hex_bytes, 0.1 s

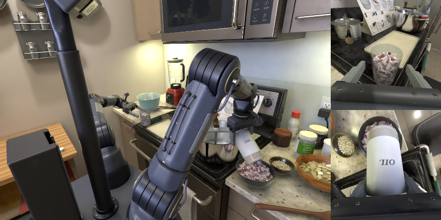R 300 418 657, 10 99 12, -95 13 -30, 70. L -207 496 1196, 86 37 -34, -36 0 -93, 96. Base. Camera 585, -2 37 93, 100 5 0

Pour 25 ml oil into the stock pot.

7C575B80681C7328527377F97F783D80080080020B800800800
